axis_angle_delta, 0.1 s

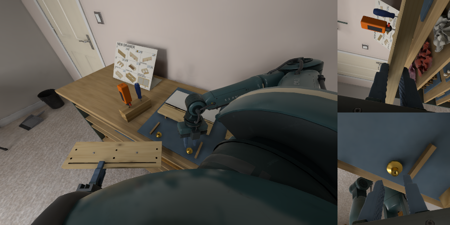R 228 -292 78, -14 8 -99, -48 -88 0, 30. L 385 43 74, 77 -64 1, 1 0 -100, 18. Base. Head -40 46. Camera 91 -52 548, 53 -45 -72, -64 -77 0

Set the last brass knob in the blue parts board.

right position: 1.5 -0.1 1.9; rotation: -0.20 -0.15 -0.97 8.3
left position: 0.0 0.0 0.1; rotation: -0.95 -0.32 0.01 0.5; gripper: 0.1
base: 0.0 0.0 0.0
